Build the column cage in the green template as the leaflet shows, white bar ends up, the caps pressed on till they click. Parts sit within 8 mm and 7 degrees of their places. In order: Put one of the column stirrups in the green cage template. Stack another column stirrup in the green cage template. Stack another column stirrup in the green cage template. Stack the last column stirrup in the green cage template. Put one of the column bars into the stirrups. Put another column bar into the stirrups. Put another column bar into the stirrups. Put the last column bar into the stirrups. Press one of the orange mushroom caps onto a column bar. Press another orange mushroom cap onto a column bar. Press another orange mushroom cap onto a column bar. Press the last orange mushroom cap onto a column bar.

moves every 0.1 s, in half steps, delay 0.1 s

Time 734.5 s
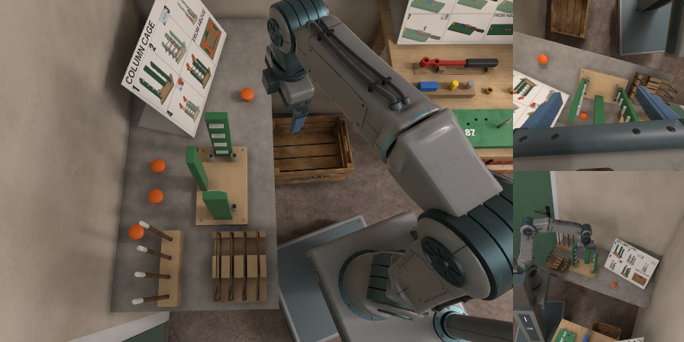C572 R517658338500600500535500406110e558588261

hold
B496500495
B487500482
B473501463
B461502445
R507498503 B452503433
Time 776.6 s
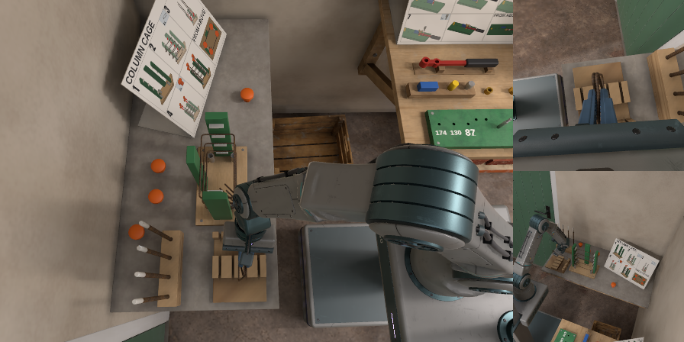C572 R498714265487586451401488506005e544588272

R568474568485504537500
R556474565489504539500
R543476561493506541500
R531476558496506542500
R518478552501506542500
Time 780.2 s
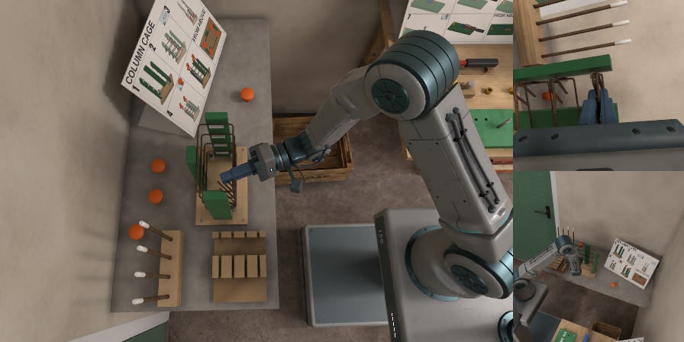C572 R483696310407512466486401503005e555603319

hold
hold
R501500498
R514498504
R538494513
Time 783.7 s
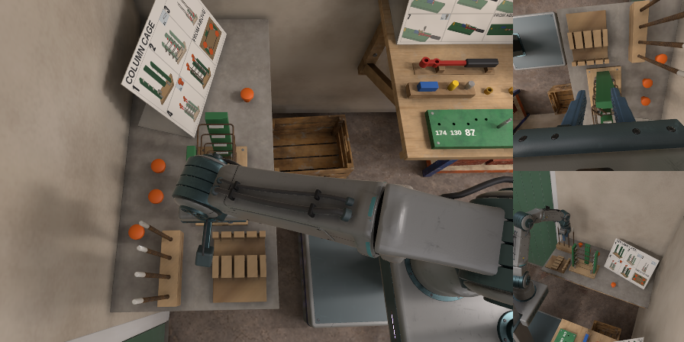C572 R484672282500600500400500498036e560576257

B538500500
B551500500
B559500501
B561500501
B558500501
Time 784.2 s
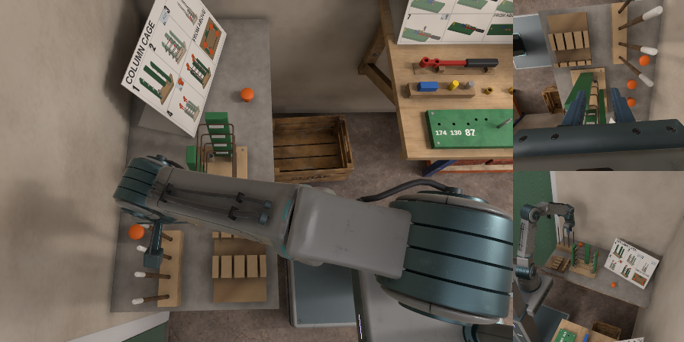C572 R462672282500600500400500498036e541576256

B549500500
B535500500
B518500500
hold
hold
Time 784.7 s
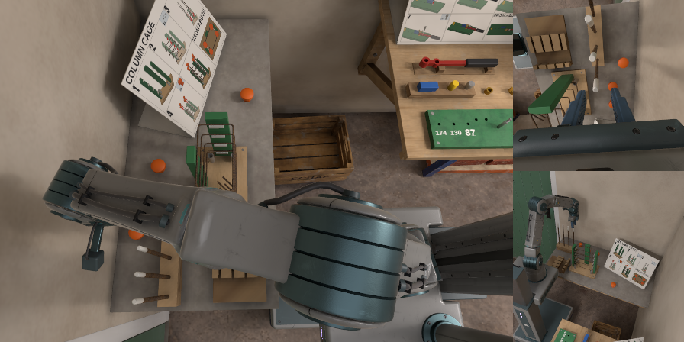C572 R443672281501600500400501498036e519576256

R502498501
hold
hold
hold
R502520501
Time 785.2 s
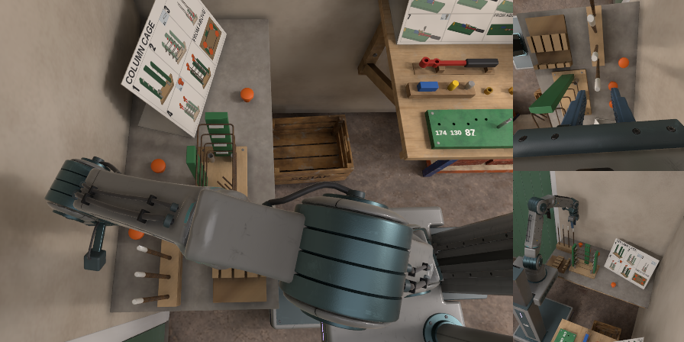C572 R444672281500600500400500498036e520576256

R503544499
R503564499501502498500
R503566499
R502560501
R500546500
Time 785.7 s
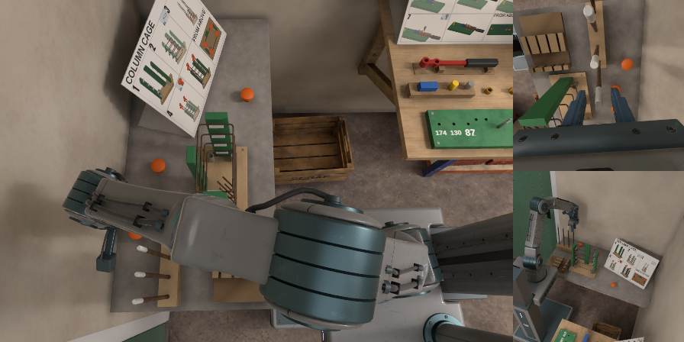C572 R444682281501600501400501499036e515579255

R500526500
hold
hold
R500500500
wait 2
R500500500500500500464
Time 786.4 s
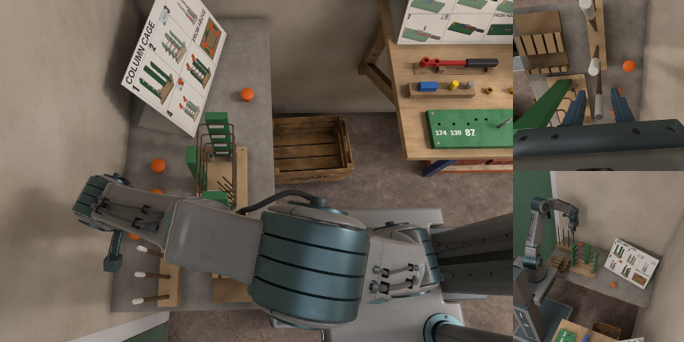C572 R444689281501600501400501499036e513581255

hold
hold
hold
R502494501
R500472500
R500444500
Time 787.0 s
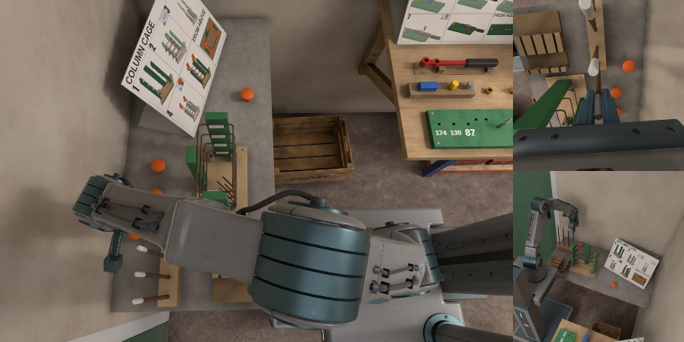C572 R444689281501600501400501499009e513581255

R502412501
R502388501
R503378503
R504378506
R505380509
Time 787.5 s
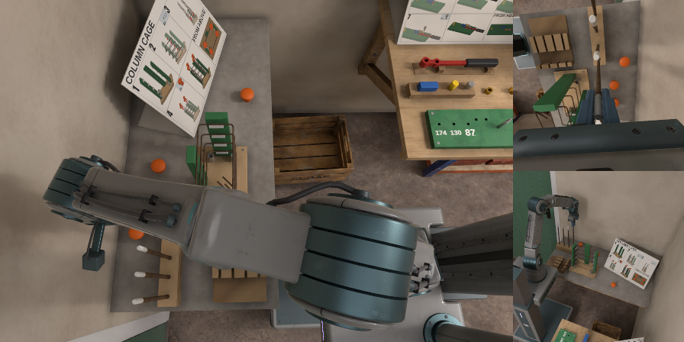C572 R444670281501600501400501499009e522575256

R507378510499500502500
R509380513
R515382520
R526392534
R539402550
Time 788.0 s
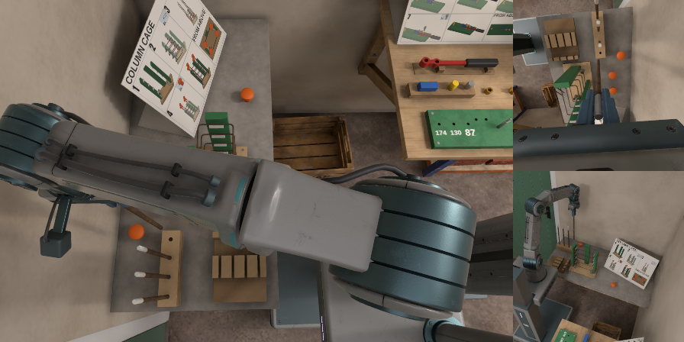C572 R447637284501600500400501499009e530571258

R553422568
R562440581
R570466589
R572482592
R573494595
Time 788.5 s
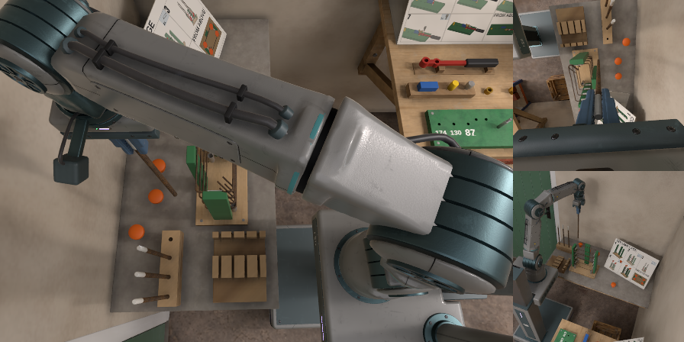C572 R458620299500600500400500499009e539568263

R571498591
R558500575
R541498554
R523498528
hold
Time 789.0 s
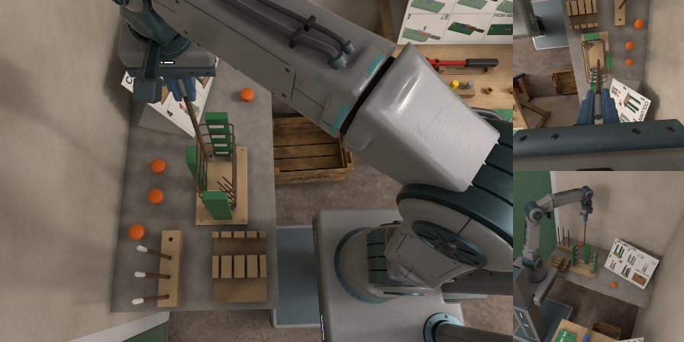C572 R476619321500600500400500499009e545567267

hold
hold
hold
hold
R496524509
R494552519
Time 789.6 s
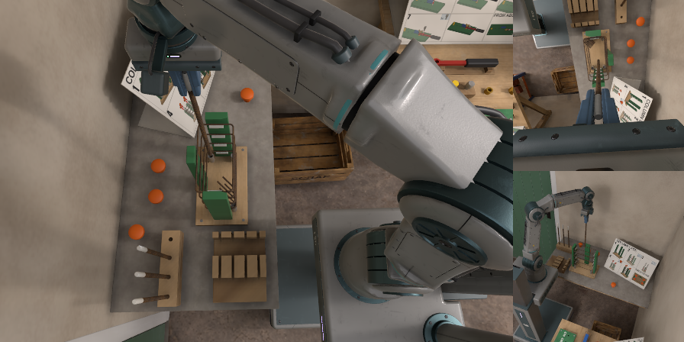C572 R477619322500600500400500499009e545566267

R490584531500500500500
R489600539
R488610545
R489610550
R489610552
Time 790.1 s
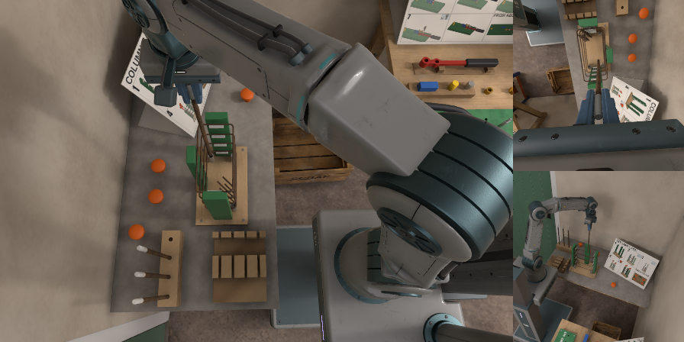C572 R474639330500600500400500499009e538569270

R490608551
R489604543
R489594534
R489578524
R492560514
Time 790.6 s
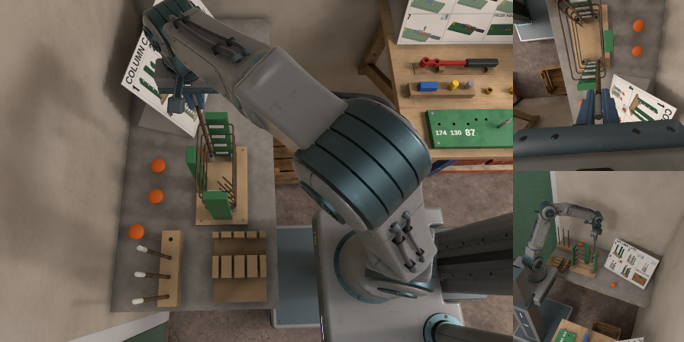C572 R471666342500600500400500499009e523576277

R496534505
hold
hold
hold
hold
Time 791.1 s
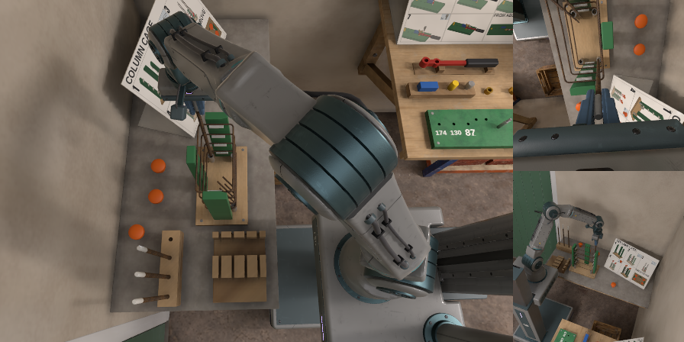C572 R470674343500600500400500499009e519579279

R497502501
R495504502
R495510502
R497516501
R500520500
R502524501
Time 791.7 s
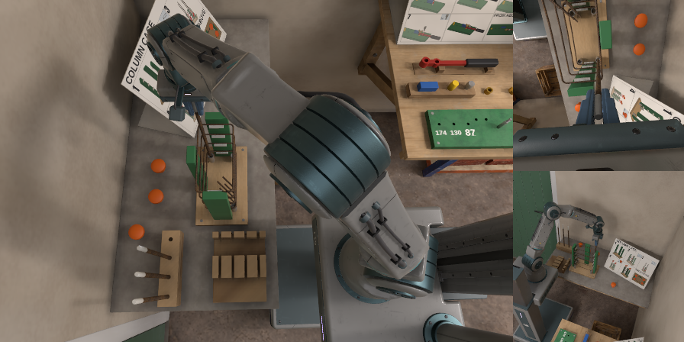C572 R470676344500600500400500499009e518580280

R500530500
R501538498
R501540498
R501536498
R501522498
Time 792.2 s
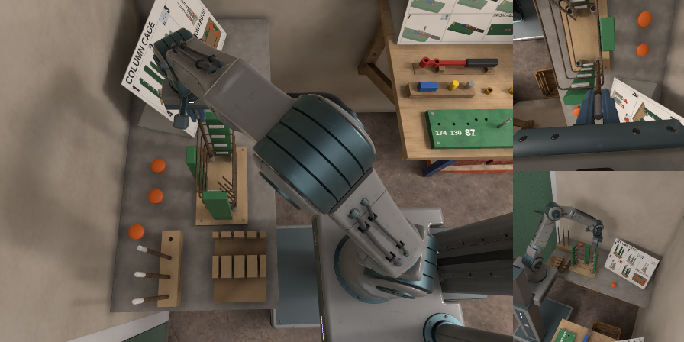C572 R470685344500600500400500499009e515582281

hold
hold
R500504500
hold
R500506500498500499526
hold
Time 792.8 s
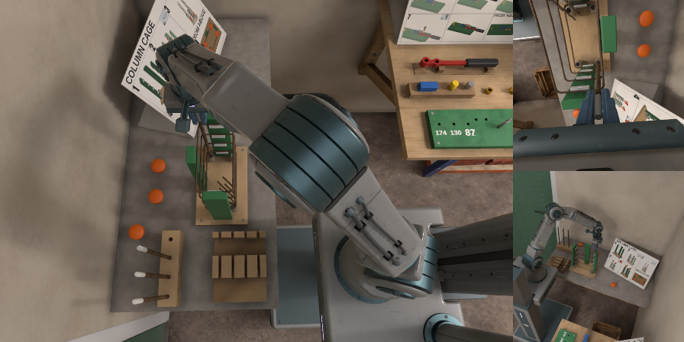C572 R470687344500600501400500499009e514583282

hold
hold
R502484501
R500460500
R498432495
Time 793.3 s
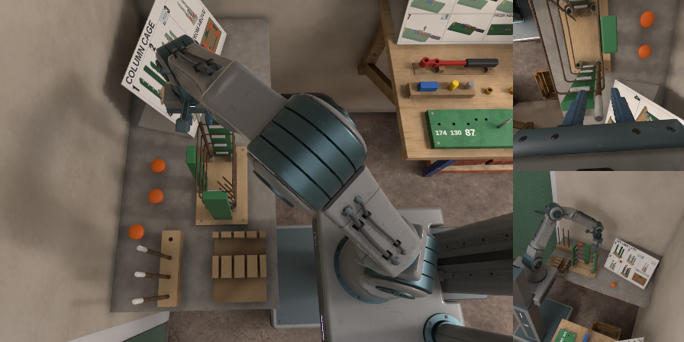C572 R470687344501600500400501499035e514583282

R496410485
R488420459
R475454425
R466488397500500500500
R461502388e510488445
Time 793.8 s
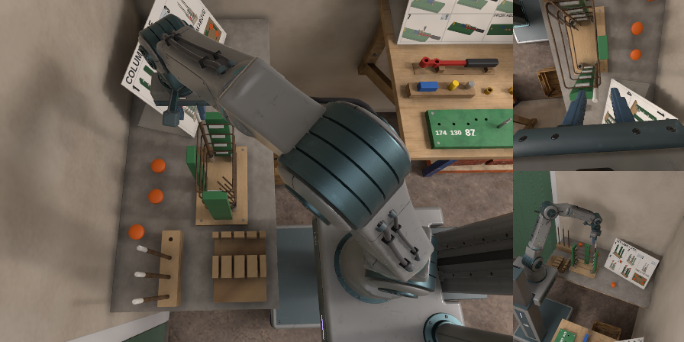C572 R467670336500600500400500499035e521577275

R463502389
R463502389
R463502389
R463504389
R461504388
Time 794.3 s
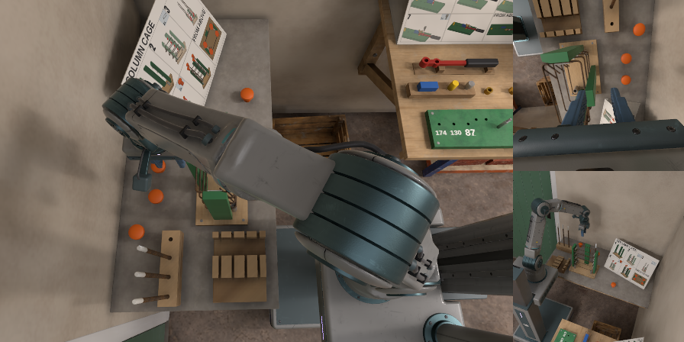C572 R458670308500600500400500499035e524574263

R462502390
R462502390
R462502390
R468502402
R476502423
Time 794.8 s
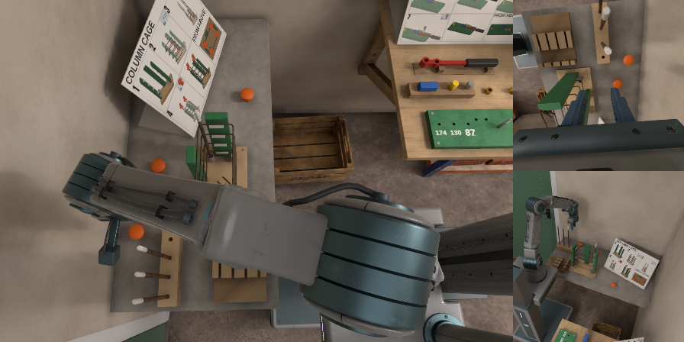C572 R448671280500600500400500499035e523575254

R484500453
R492500479
hold
hold
R500520500
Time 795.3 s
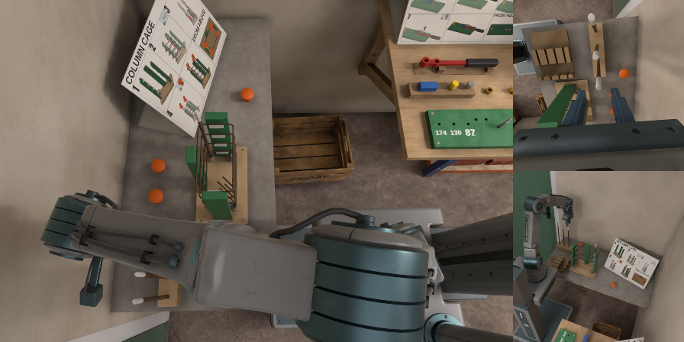C572 R444671269500600500400500499035e522576250

R499544497501500498500
R499564497
R499570497
R500562500
R502548501
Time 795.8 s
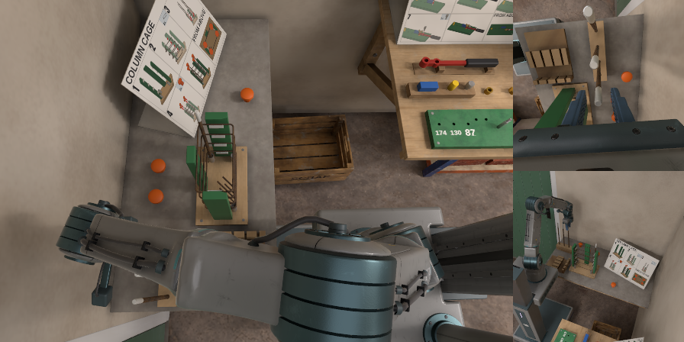C572 R444684269501600501400501499035e517579249

R502526501
hold
R500500500
hold
hold
R500500500500500500464
